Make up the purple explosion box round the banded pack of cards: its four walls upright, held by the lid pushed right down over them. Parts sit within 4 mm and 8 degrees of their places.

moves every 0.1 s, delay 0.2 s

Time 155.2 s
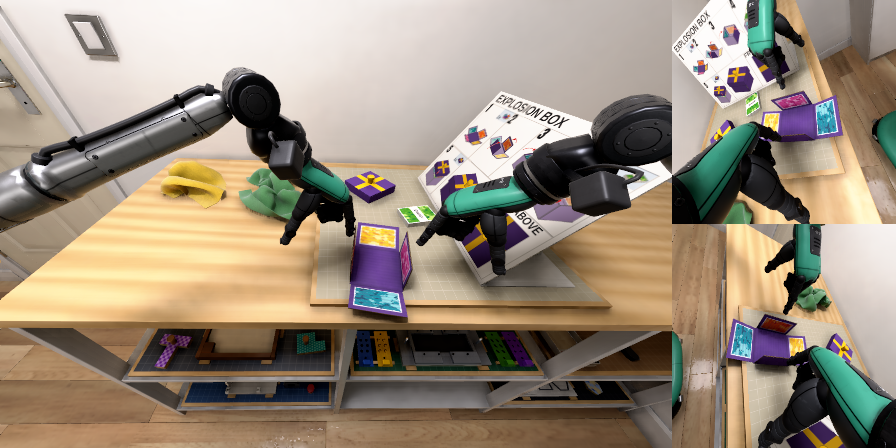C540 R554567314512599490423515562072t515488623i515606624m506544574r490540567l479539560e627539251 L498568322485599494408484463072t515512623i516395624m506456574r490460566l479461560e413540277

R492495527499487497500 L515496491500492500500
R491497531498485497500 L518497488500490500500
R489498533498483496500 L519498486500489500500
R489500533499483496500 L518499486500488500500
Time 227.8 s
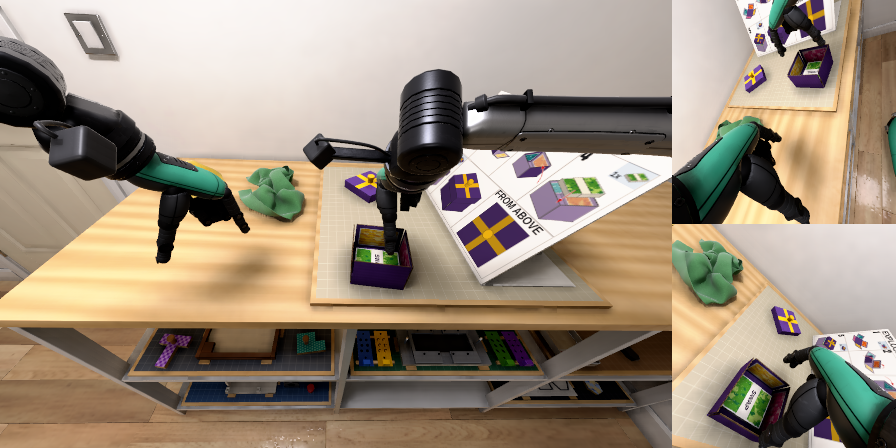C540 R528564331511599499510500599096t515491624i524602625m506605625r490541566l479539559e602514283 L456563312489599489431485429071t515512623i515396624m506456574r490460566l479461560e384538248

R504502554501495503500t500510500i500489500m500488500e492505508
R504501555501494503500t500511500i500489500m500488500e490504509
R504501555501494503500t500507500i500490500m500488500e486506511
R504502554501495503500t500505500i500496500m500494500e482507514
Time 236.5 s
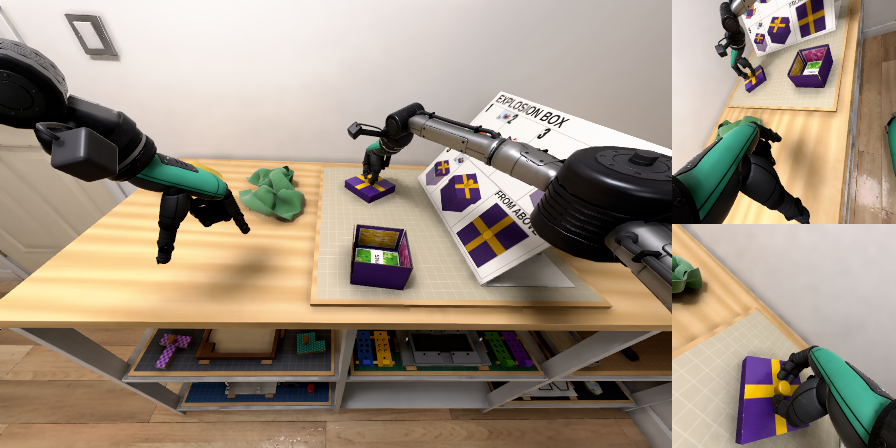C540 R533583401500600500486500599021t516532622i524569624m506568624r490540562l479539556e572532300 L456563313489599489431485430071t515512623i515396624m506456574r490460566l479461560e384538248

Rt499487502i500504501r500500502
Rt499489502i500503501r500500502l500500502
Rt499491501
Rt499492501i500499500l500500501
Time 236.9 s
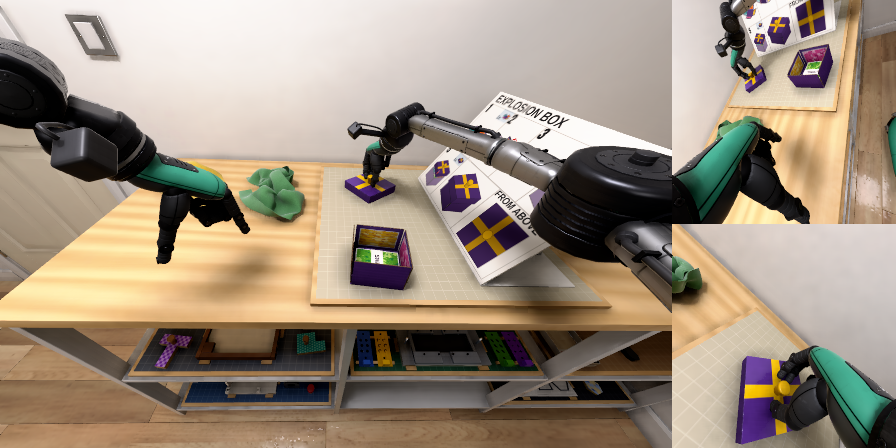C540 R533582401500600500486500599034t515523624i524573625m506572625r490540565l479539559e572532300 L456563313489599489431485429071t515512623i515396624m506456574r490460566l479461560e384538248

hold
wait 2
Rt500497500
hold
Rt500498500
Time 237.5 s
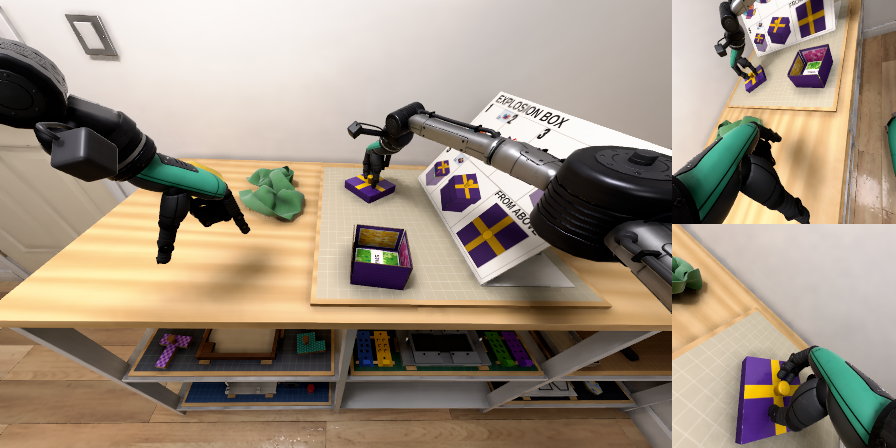C540 R533582401500600500486500599038t515519625i524572626m506572625r490540566l479539560e572532300 L456563313489599489431485429071t515512623i515396624m506456574r490460566l479461560e384538248

Rt500499500
hold
Rt500500501
hold
Rt500501500
hold
Rt500501500
Rt500502500
hold
Rt500502499
hold
Rt500503499
Rt500505500i500496500m500498501
R500501500t500509500i500491500m500492500
R500500500t500511500i500488500m500488500
Rt500512500i500489500m500488500
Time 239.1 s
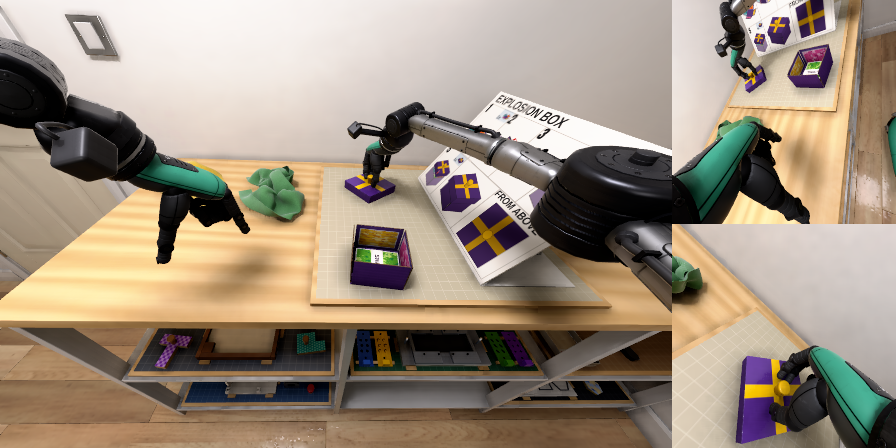C540 R533582401500600500486500599030t515523624i524568626m506569625r490540566l479539560e572532300 L456563313489599489431485429071t515512623i515396624m506456574r490460566l479461560e384538248

Rt500510500i500494500m500495500
R500500500t500503500i500500499
Rt501502499i499496499m500498499
Rt501508497i499492498m500494498r500500498l500500498
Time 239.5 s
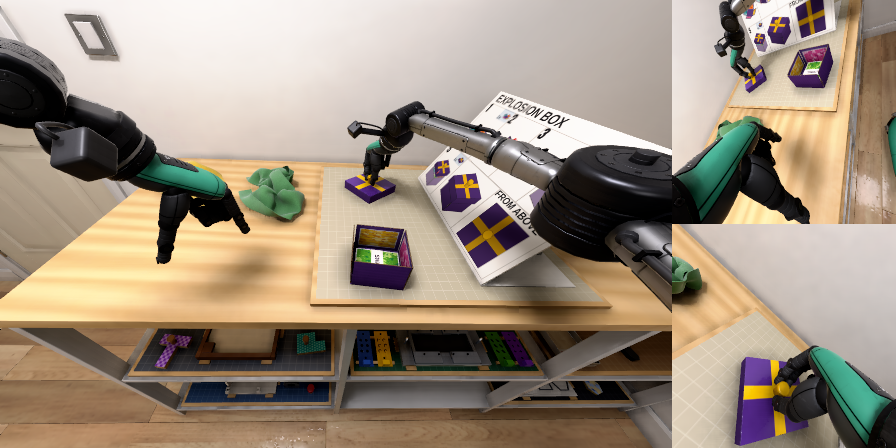C540 R533582401500600500486500599012t515533625i524561626m506560626r490540566l479539560e572532300 L456563313489599489431485429071t515512623i515396624m506456574r490460566l479461560e384538248

Rt502513495i498490497m499492496r500500497l501500497
Rt502515495r500500497
Rt502516495i498491497m499493497r500500497l501501497
Rt502515495r500500497
Rm500494498r500500497l500500498
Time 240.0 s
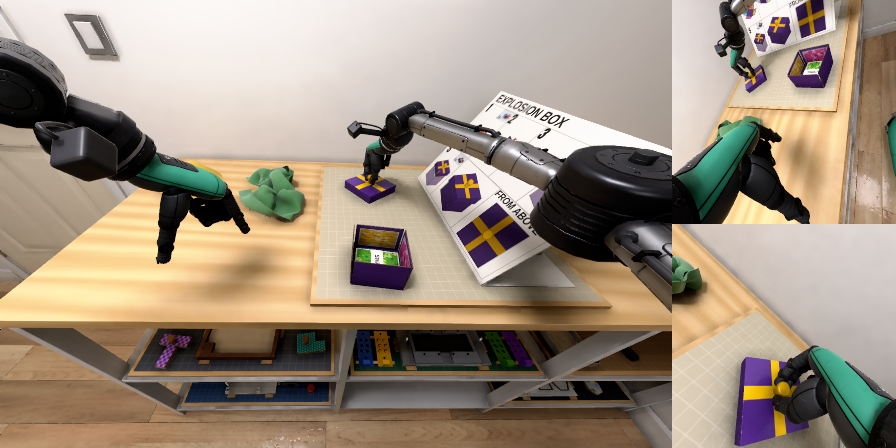C540 R533582401500600500486500599009t515533624i523558625m506558624r490540563l479539557e572532300 L456563313489599489431485429071t515512623i515396624m506456574r490460566l479461560e384538248

Rr500500497l500500498 L500500500
hold
Rt501515495r500501497l500501498
hold
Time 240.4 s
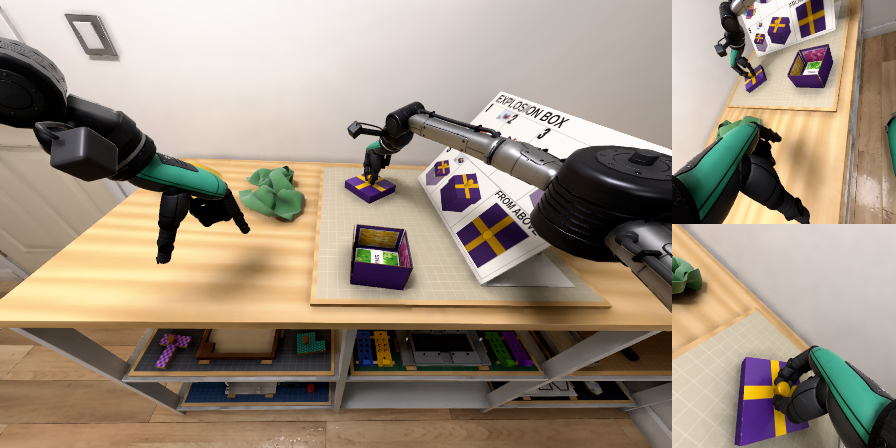C540 R533582401500600500486500599009t515534624i524558626m506557625r490540559l479540554e572532300 L456563313489599489431485429071t515512623i515396624m506456574r490460566l479461560e384538248

hold
R500495499499498500500r499501499l500501499
R500489497499496500500e501492500
R499481491499494500500
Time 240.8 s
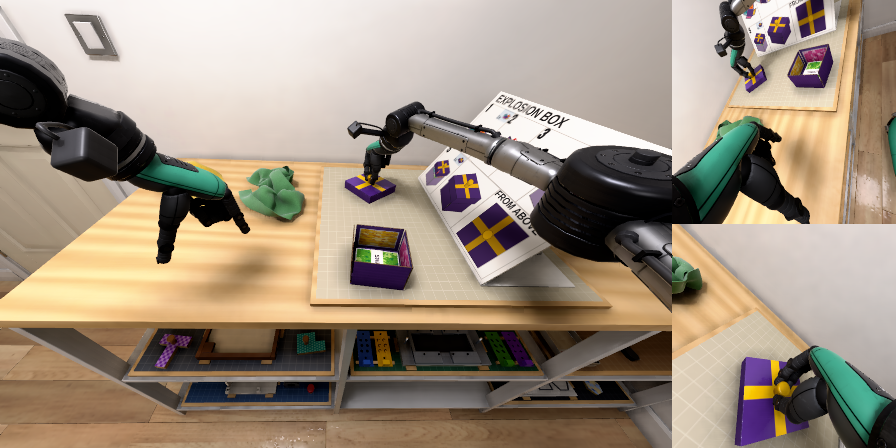C540 R533582401500600500485500599009t515534624i524558626m506557625r490541557l478541552e572532300 L456563313489599489431485429071t515512623i515396624m506456574r490460566l479461560e384538248

R498475483498492500500r500502499l500500499
R496474471498489499500
R494477461497487499500
R494481455497486499500
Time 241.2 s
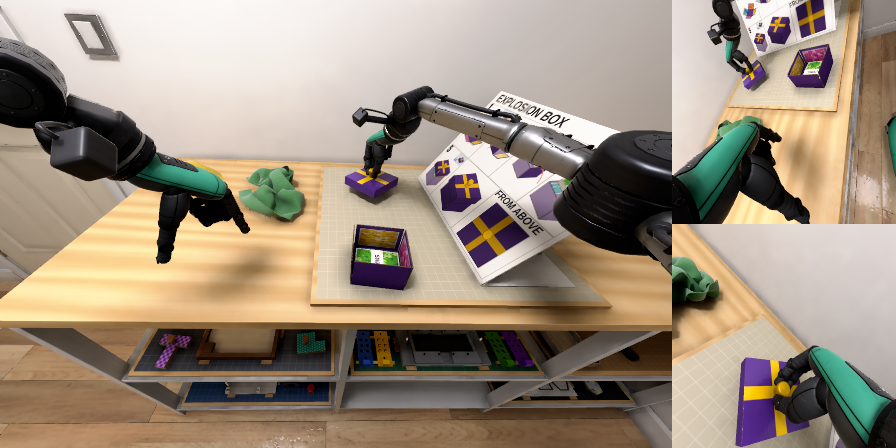C540 R531573393501600498473502596009t514534624i524558626m506557625r490543556l478542551e579527297 L456563313489599489431485430071t515512623i515396624m506456574r490460566l479461560e384538248

R494484452496486500500e531492485
R493486451496486499500e527493485
R493488451496486499500e523495486
R494488452496485499500e520494486
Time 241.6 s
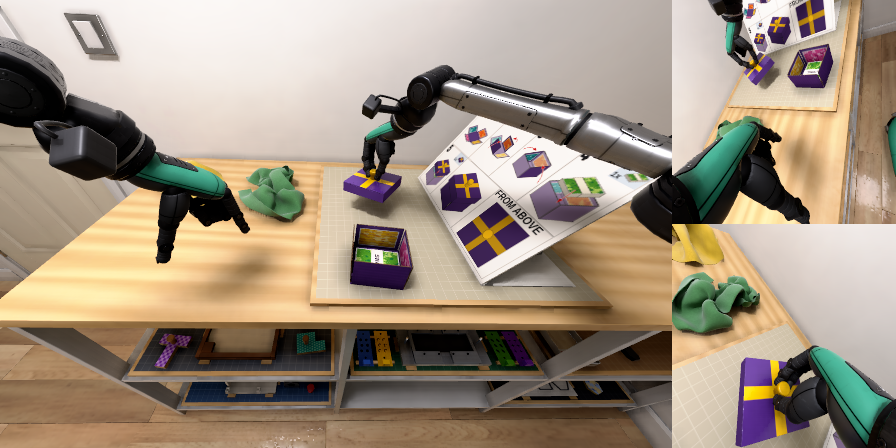C541 R528565373503600494454507589009t514534624i524558626m506557625r490543556l478541551e593523291 L456563312489599489431485430071t515512623i515396624m506456574r490460566l479461560e384538248

R494489451496485499500
R494490450496486498500
R495492451496486498500
R495494451496485498500
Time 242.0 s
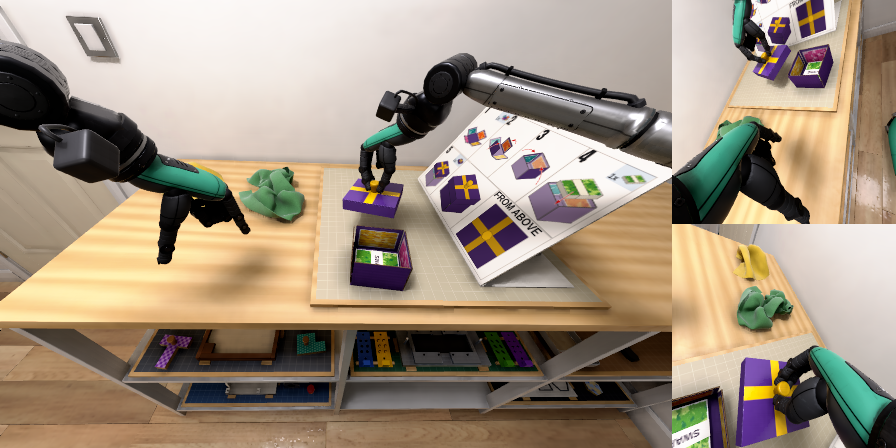C540 R526562352507599491437512576009t514534624i524558626m506557625r490543556l478541551e602522285 L456564313489599489431485430071t515512623i515396624m506456574r490460566l479461560e384538248

R495496452497486498500
R497498459497489498500e511499490
R498499469498491499500e508499492
R499500483e505499495
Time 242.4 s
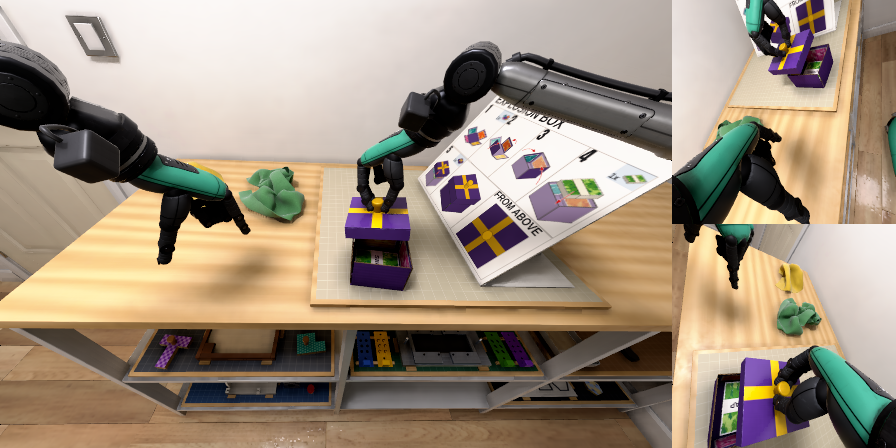C540 R524560334511599489424515563009t514534624i524558626m506557625r490543556l478541551e607523281 L456564313489599489431485430071t515512623i515396624m506456574r490460566l479461560e384538248

hold
hold
R500500500499500500500
hold
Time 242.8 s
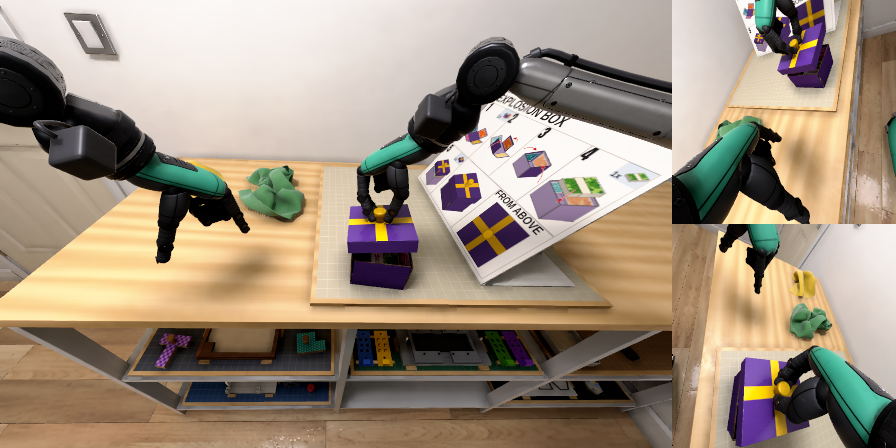C541 R524559328512599489421517559009t514534624i524558626m506557625r490543556l478541551e609522278 L456563312489599489431485429071t515512623i515396624m506456574r490460566l479461560e384538248

hold
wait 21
Rt500514496i498490497
hold
hold
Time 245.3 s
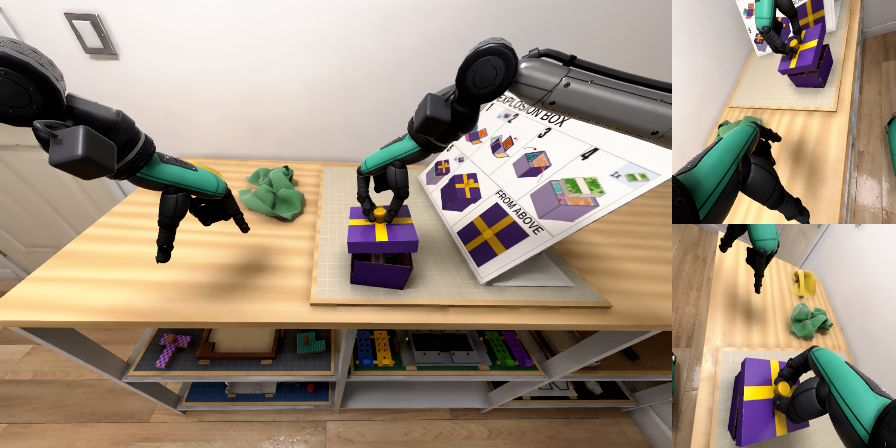C541 R524559328512599488421517558009t514534624i524558626m506557625r490543556l478541551e609522278 L456563312489599489431485430071t515512623i515396624m506456574r490460566l479461560e384538248

hold
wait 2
Rt503515495
hold
hold
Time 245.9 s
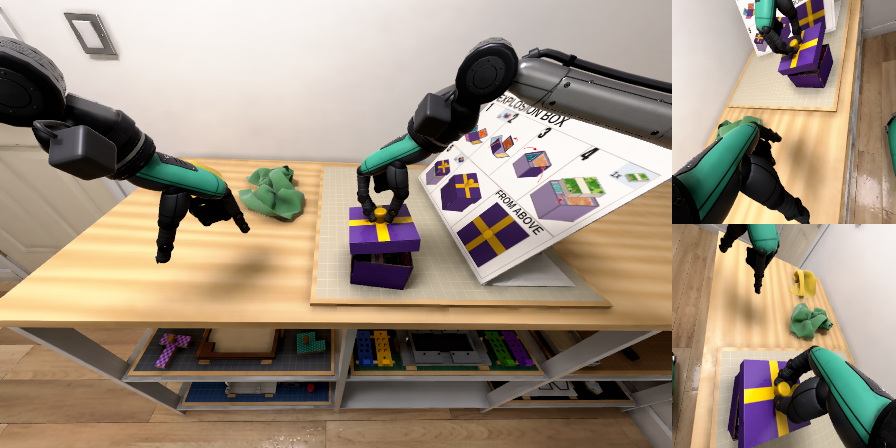C541 R524559328512599488421517558009t513533624i523557626m506557625r490543556l478541551e609522279 L456563312489599489431485430071t515512623i515396624m506456574r490460566l479461560e384538248

R498503504500501501500
R496508507500503501500
R497511504499502501500
R499512499
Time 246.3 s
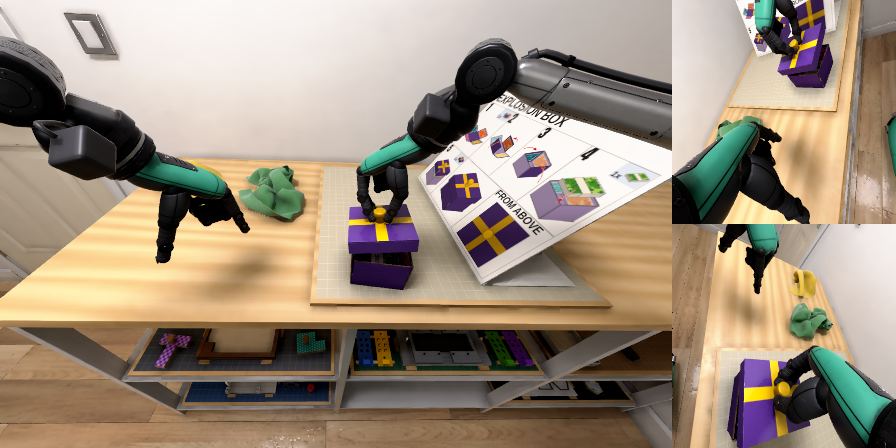C541 R523560329511599488421516559009t514534624i523558626m506557625r490543556l478541551e608522279 L456563312489599489431485429071t515512623i515396624m506456574r490460566l479461560e384538248

R501507494501500500500
R502503490502500500500
R503501490506500500500
R504502492510499499500
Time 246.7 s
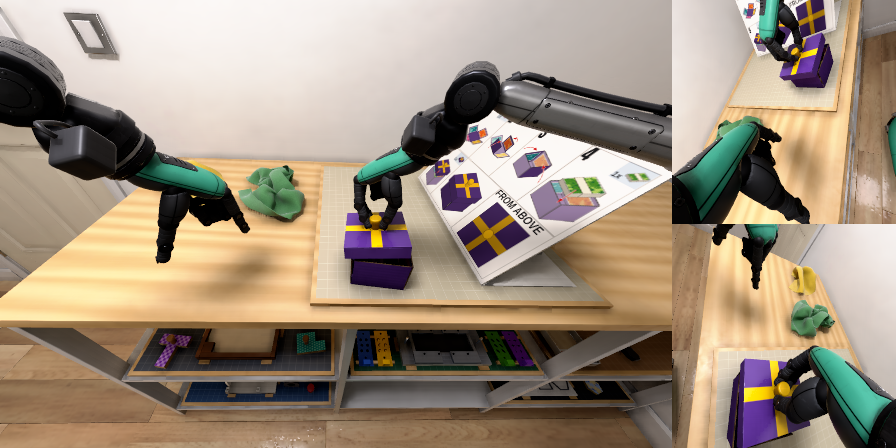C541 R523565328511599488422516560009t514534624i523558626m506557625r490543556l478541551e610524278 L456563312489599489431485430071t515512623i515396624m506456574r490460566l479461560e384538248

R506501496507499499500
R508500499
R508499501500500501500
R506500501500500502500
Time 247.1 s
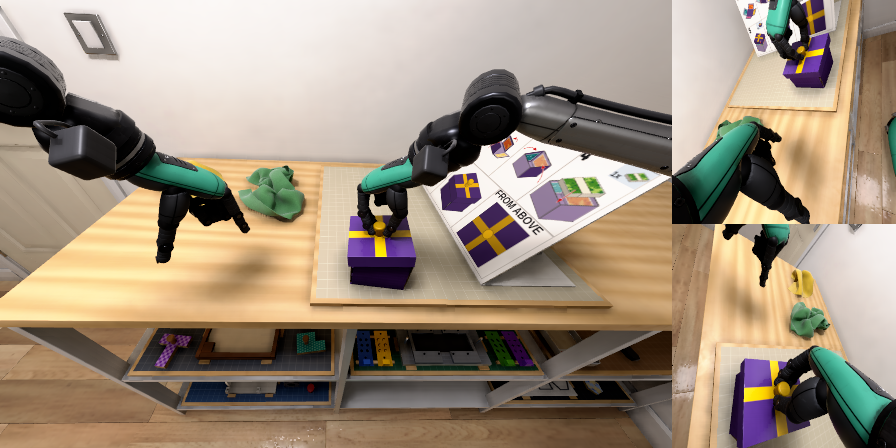C541 R525565326512599498422511561009t514534624i523558626m506557625r490543556l478541551e613525274 L456563312489599489431485430071t515512623i515396624m506456574r490460566l479461560e384538248

R506501500501500505500
R506503499501500507500
R506504499501500507500
R505506499500500506500
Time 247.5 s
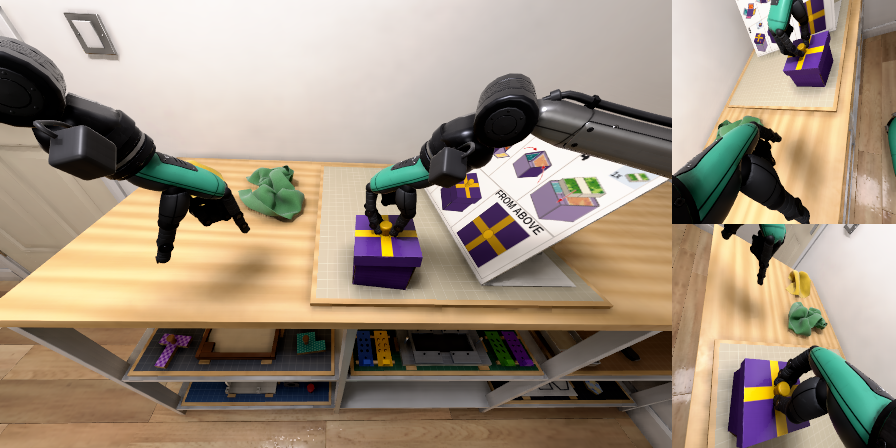C541 R528566326506600499421506561009t514534624i523558626m506557625r490543556l478541551e617527270 L456563312489599489431485430071t515512623i515396624m506456574r490460566l479461560e384538248

R503508499500500505500
R500509500
R499509500
R498509500i498490496m500495498
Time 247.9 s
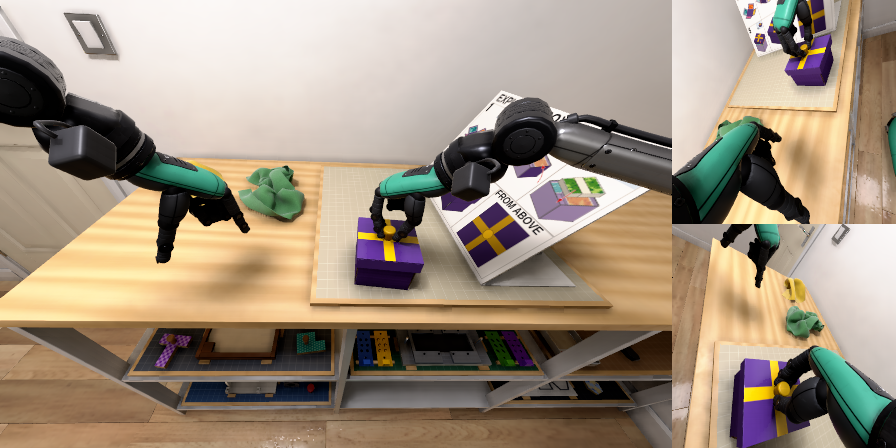C541 R529569326498600499421499561009t514534624i523558626m506557625r490543556l478541551e620530267 L456563312489599489431485429071t515512623i515396624m506456574r490460566l479461560e384538248

R498506500
hold
hold
hold
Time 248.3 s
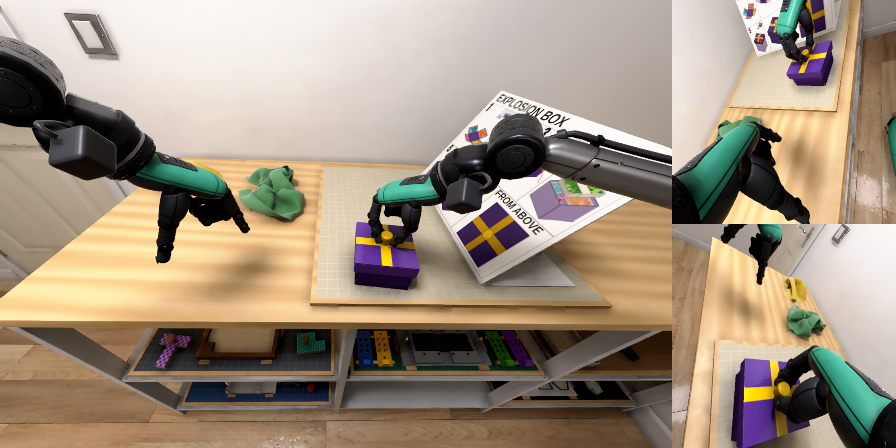C540 R528571326498600499421499561009t514534624i523558626m506557625r490543556l478541551e619530267 L456563313489599489431485429071t515512623i515396624m506456574r490460566l479461560e384538248

hold
hold
hold
hold
hold
hold
hold
hold
hold
hold
hold
hold
hold
hold
hold
hold
hold
hold
hold
hold
hold
hold
Rt504515495
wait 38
R500501500t502508498i499494498m500498499
R500499500t500501500i500499500m500499500
R500498500t500499500i500501500m500501500
Rt500499500i500502500m500502500
R500497499t500498500i500502500m500502500
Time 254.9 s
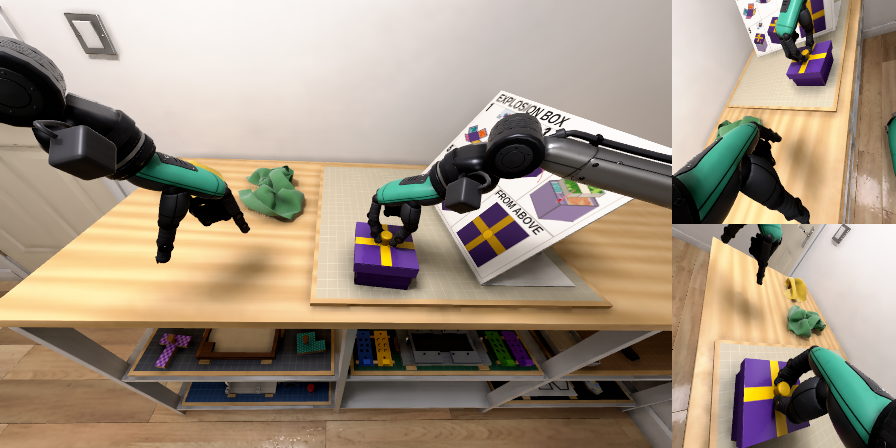C541 R528571326498600499421499561011t514532624i524558626m506558625r490543556l478541551e619530267 L456563312489599489431485430071t515512623i515396624m506456574r490460566l479461560e384538248

Rt500501500i500499500m500499500
R500498500t500496500i499505500m500505500
R500498500t501490500i500513499m500513499r500500503l500499501
R500495500t501486500i500518499m500517499r500498506l501498505
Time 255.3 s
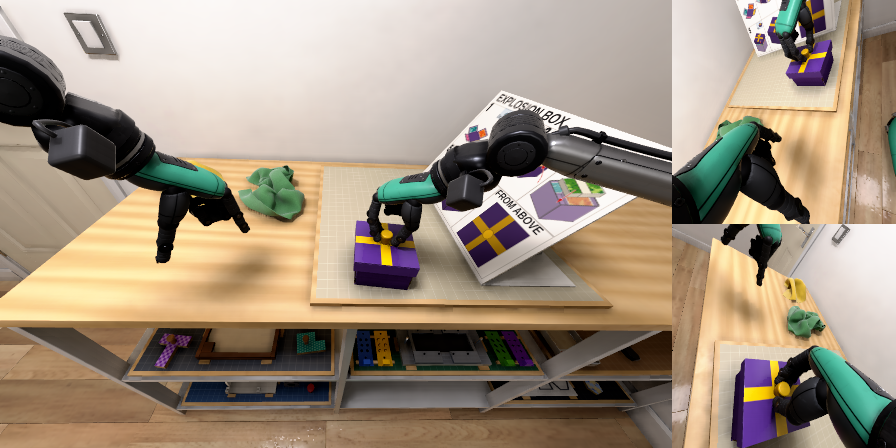C541 R528570326498600499421499561014t514531624i524560626m506560626r490543556l478541551e619530267 L456563312489599489431485429071t515512623i515396624m506456574r490460566l479461560e384538248

R500491500t501491500i500511500m500511500r500496505l501499504
R500481500i500503500m501504501r500498505l501499506
R502472499r500501503e499490500
R508467494r500501503l500499504e504490493
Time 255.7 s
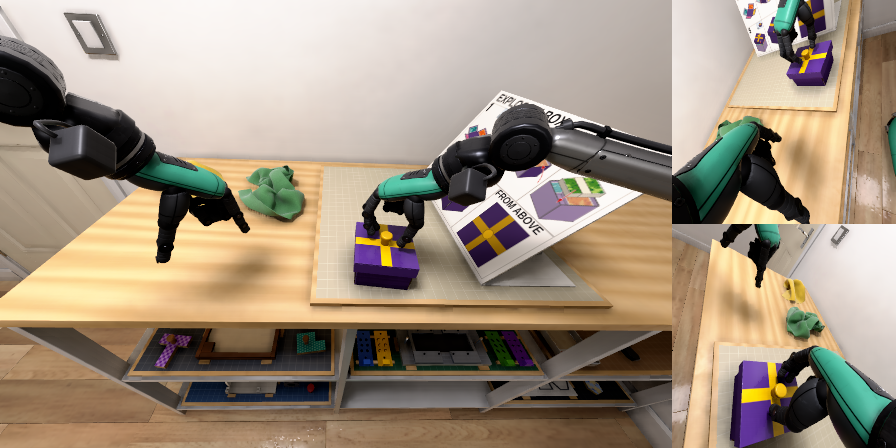C541 R528567326498600499421499561043t515518624i523576625m506576625r490540562l479540555e619529268 L456563312489599489431485430071t515512623i515396624m506456574r490460566l479461560e384538248

R515466488r500500502l500500502
R518466486
R517468487r500499501
R510480492
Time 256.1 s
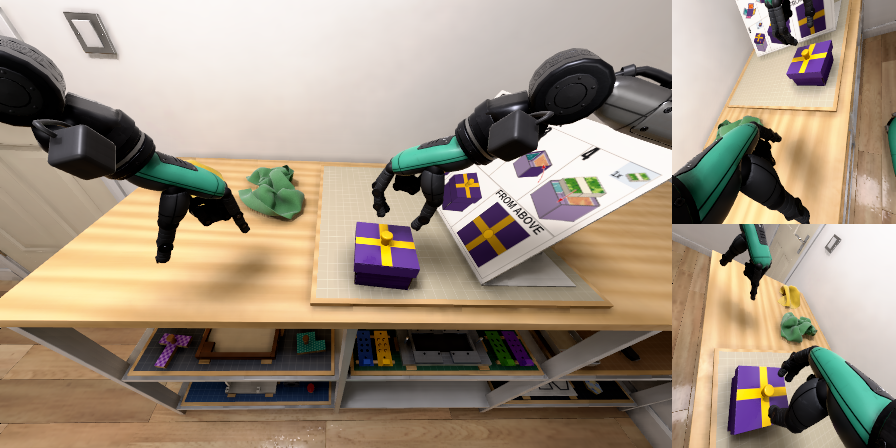C541 R533553322498600500421499561042t515518624i523575625m507576626r490541565l478539560e621526263 L456563312489599489431485430071t515512623i515396624m506456574r490460566l479461560e384538248

R503493497
hold
R500500500
hold
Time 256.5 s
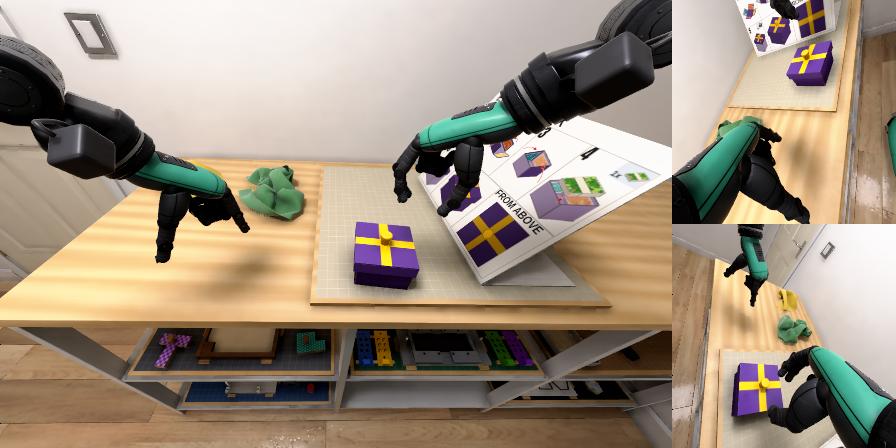C541 R536546320498600499421499561042t515518624i523575625m507576626r490540566l479539560e622526261 L456563312489599489431485429071t515512623i515396624m506456574r490460566l479461560e384538248

hold
hold
hold
hold
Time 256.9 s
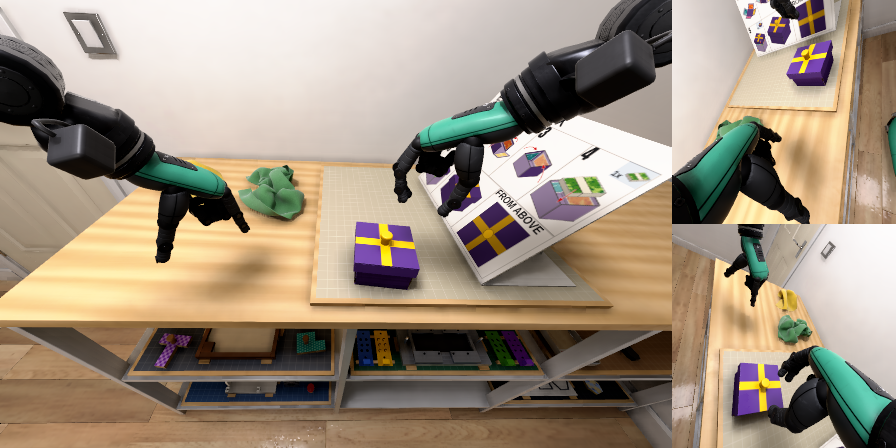C541 R536546320498600499421499561042t515518624i523575625m507576626r490540566l479539560e622526261 L456563312489599489431485429071t515512623i515396624m506456574r490460566l479461560e384538248

hold
hold
hold
hold
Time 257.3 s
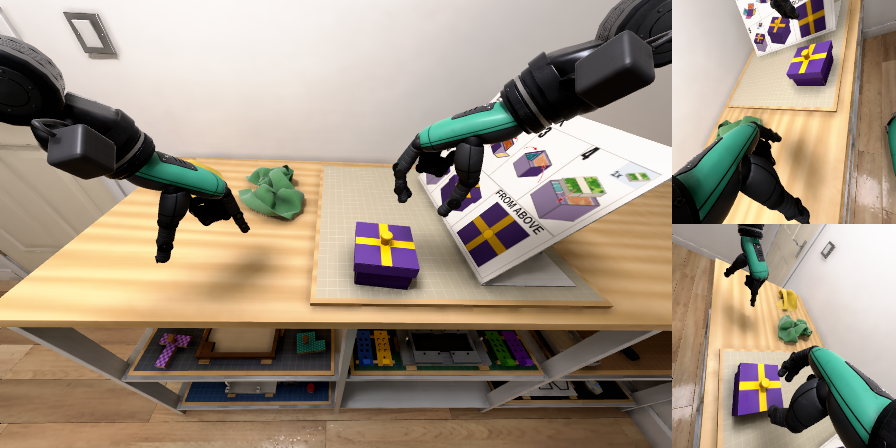C541 R536546320498600499421499561042t515518624i523575625m507576626r490540566l479539560e622526261 L456563312489599489431485430071t515512623i515396624m506456574r490460566l479461560e384538248

hold
hold
hold
hold
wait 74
done
